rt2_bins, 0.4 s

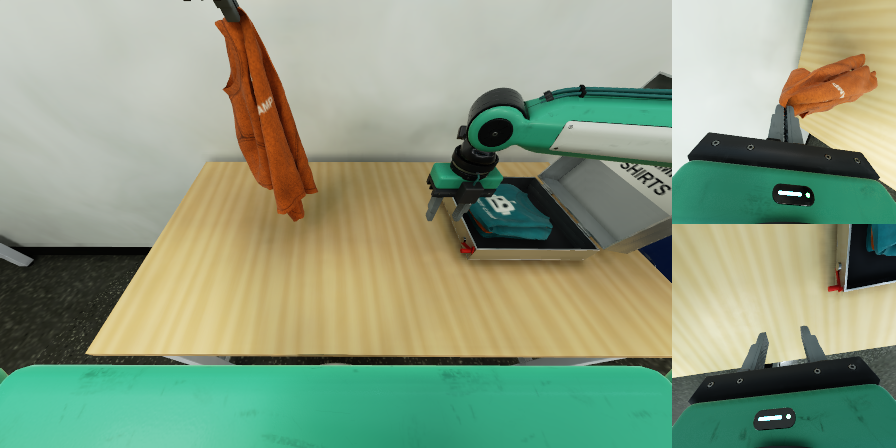R 464 -238 214, 0 0 -100, -1 -100 0, 48. L 599 160 529, 68 0 -73, -73 0 -68, 3. Base. Head 0 50. Camera 132 -1 581, 64 0 -77, 0 -100 0

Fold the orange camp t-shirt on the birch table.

0 128 128 128 128 128 128 143 129 123 133 127 124 128 243 128 128 128 128 128
